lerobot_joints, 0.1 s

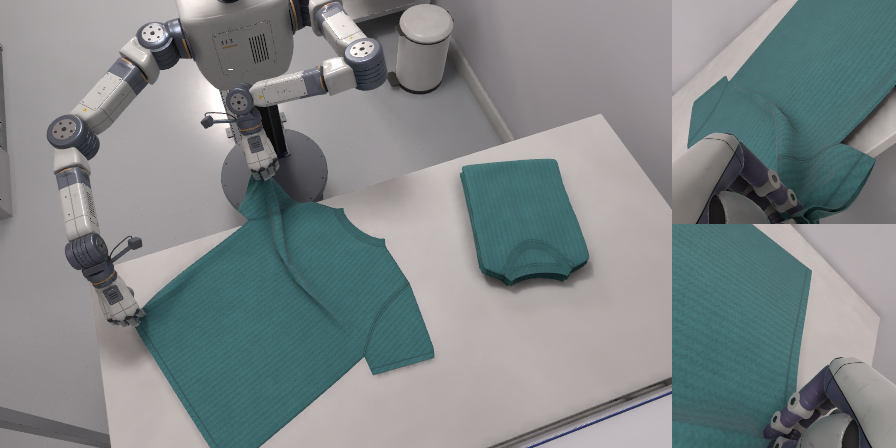R joints 81 55 -83 56 92 -50 -12, 701 -471 53, 0 -1 -100, 98 18 0, 0, tips 13 42 124, 22 51 126, 4 53 126, -12 47 122, -27 49 109. L joints 103 8 -99 114 63 -89 108, 448 -71 115, 0 0 -100, -100 1 0, 0, tips 16 -36 124, 22 -50 125, 3 -45 124, -12 -47 122, -27 -49 109. Torso joints 597. Base. Camera 1278 -85 1333, -45 12 -89, 32 95 -4
{"right_j1.pos": 81.3, "right_j2.pos": 54.6, "right_j3.pos": -83.3, "right_j4.pos": 56.3, "right_j5.pos": 92.5, "right_j6.pos": -50.2, "right_j7.pos": -11.7, "right_grip.pos": 0, "right_thumb_x.pos": 13.3, "right_thumb_y.pos": 41.9, "right_thumb_z.pos": 124.2, "right_index_x.pos": 22.3, "right_index_y.pos": 51.4, "right_index_z.pos": 126.0, "right_middle_x.pos": 4.2, "right_middle_y.pos": 52.5, "right_middle_z.pos": 125.9, "right_ring_x.pos": -12.4, "right_ring_y.pos": 47.2, "right_ring_z.pos": 122.0, "right_little_x.pos": -27.2, "right_little_y.pos": 49.1, "right_little_z.pos": 109.2, "left_j1.pos": 102.9, "left_j2.pos": 8.2, "left_j3.pos": -98.8, "left_j4.pos": 114.3, "left_j5.pos": 63.2, "left_j6.pos": -89.1, "left_j7.pos": 107.8, "left_grip.pos": 0, "left_thumb_x.pos": 16.2, "left_thumb_y.pos": -36.4, "left_thumb_z.pos": 123.8, "left_index_x.pos": 21.6, "left_index_y.pos": -49.7, "left_index_z.pos": 125.5, "left_middle_x.pos": 2.8, "left_middle_y.pos": -45.3, "left_middle_z.pos": 124.3, "left_ring_x.pos": -12.4, "left_ring_y.pos": -46.8, "left_ring_z.pos": 122.0, "left_little_x.pos": -27.3, "left_little_y.pos": -48.6, "left_little_z.pos": 109.5, "t1.pos": 596.7, "forward.pos": 0.0, "left.pos": 0.0, "turn_left.pos": 0.0}

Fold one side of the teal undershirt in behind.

{"right_j1.pos": 81.2, "right_j2.pos": 56.0, "right_j3.pos": -83.5, "right_j4.pos": 58.1, "right_j5.pos": 91.7, "right_j6.pos": -50.0, "right_j7.pos": -10.2, "right_grip.pos": 0, "right_thumb_x.pos": 20.4, "right_thumb_y.pos": 79.5, "right_thumb_z.pos": 102.7, "right_index_x.pos": 18.2, "right_index_y.pos": 27.5, "right_index_z.pos": 114.0, "right_middle_x.pos": 4.9, "right_middle_y.pos": 40.4, "right_middle_z.pos": 119.7, "right_ring_x.pos": -12.4, "right_ring_y.pos": 47.6, "right_ring_z.pos": 122.0, "right_little_x.pos": -27.5, "right_little_y.pos": 49.4, "right_little_z.pos": 109.2, "left_j1.pos": 102.8, "left_j2.pos": 8.1, "left_j3.pos": -98.9, "left_j4.pos": 114.5, "left_j5.pos": 63.0, "left_j6.pos": -89.1, "left_j7.pos": 107.9, "left_grip.pos": 0, "left_thumb_x.pos": 20.2, "left_thumb_y.pos": -72.9, "left_thumb_z.pos": 104.0, "left_index_x.pos": 18.0, "left_index_y.pos": -26.4, "left_index_z.pos": 113.3, "left_middle_x.pos": 5.5, "left_middle_y.pos": -36.6, "left_middle_z.pos": 118.9, "left_ring_x.pos": -12.4, "left_ring_y.pos": -46.8, "left_ring_z.pos": 122.0, "left_little_x.pos": -28.0, "left_little_y.pos": -49.5, "left_little_z.pos": 109.4, "t1.pos": 596.7, "forward.pos": 0.1, "left.pos": 0.0, "turn_left.pos": 0.0}
